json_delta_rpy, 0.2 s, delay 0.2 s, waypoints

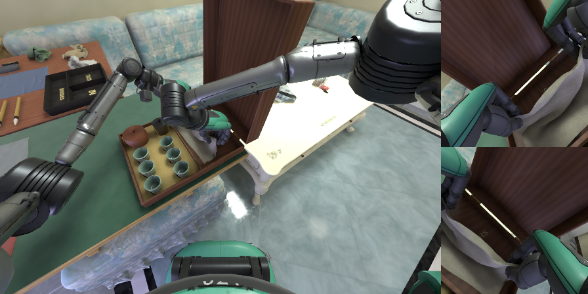R 483 24 839, 0 1 -100, 69 -73 0, 0, tips 15 30 124, 21 45 124, 5 46 125, -13 47 122, -27 49 109. L 631 125 836, 10 -15 -98, -39 90 -18, 0, tips 14 -34 125, 20 -48 125, 4 -48 126, -12 -47 122, -28 -88 109. Base. Head 0 42. Camera 170 0 1215, 59 0 -81, 0 -100 0

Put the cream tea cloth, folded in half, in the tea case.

{"right": {"position": {"x": 4.0, "y": -6.2, "z": -5.5}, "rotation": {"roll": 0.1, "pitch": 0.0, "yaw": -0.2}, "thumb": {"thumb_x": 1.2, "thumb_y": 12.2, "thumb_z": -3.4}, "index": {"index_x": -1.1, "index_y": -5.2, "index_z": -1.8}, "middle": {"middle_x": 0.2, "middle_y": -2.9, "middle_z": -1.2}, "ring": {"ring_x": 0.0, "ring_y": 0.2, "ring_z": 0.1}, "little": {"little_x": -0.6, "little_y": 0.4, "little_z": -0.2}}, "left": {"position": {"x": 4.7, "y": -5.8, "z": -6.3}, "rotation": {"roll": -1.2, "pitch": -0.8, "yaw": 0.0}, "thumb": {"thumb_x": 2.1, "thumb_y": -18.3, "thumb_z": -5.9}, "index": {"index_x": -0.7, "index_y": 8.2, "index_z": -3.6}, "middle": {"middle_x": 0.3, "middle_y": 5.4, "middle_z": -2.4}, "ring": {"ring_x": 0.0, "ring_y": -0.9, "ring_z": 0.0}, "little": {"little_x": 0.1, "little_y": -0.9, "little_z": 0.0}}, "base": {"forward": -0.3, "left": -0.1, "turn_left": 0.0}, "head": {"pan": 0.1, "tilt": 0.0}}
